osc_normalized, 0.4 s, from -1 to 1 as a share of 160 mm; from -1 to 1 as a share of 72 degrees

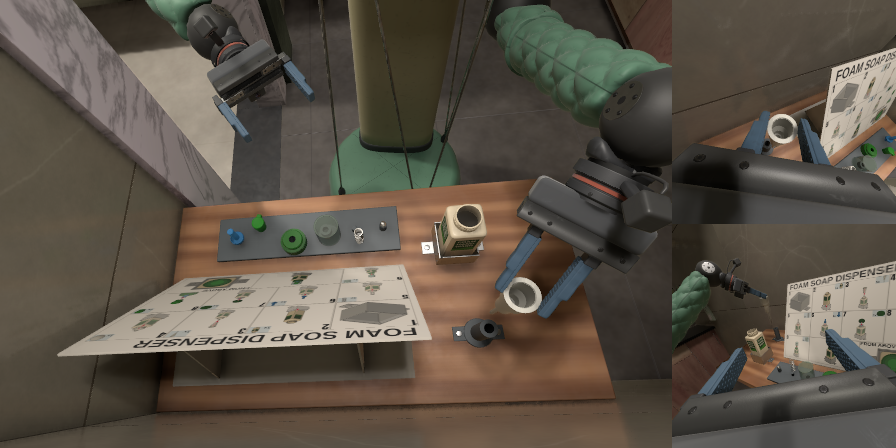R 391 -184 229, 74 66 -7, 67 -75 -1, 110. L 650 162 252, 70 -39 -60, -49 -87 0, 40. Camera 752 8 690, -36 -15 -92, -12 99 -12

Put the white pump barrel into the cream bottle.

[-0.004, -0.002, 0.002, 0.000, 0.000, 0.000, -1.00, -0.495, -0.142, 0.264, 0.006, 0.000, -0.127, 0.37]
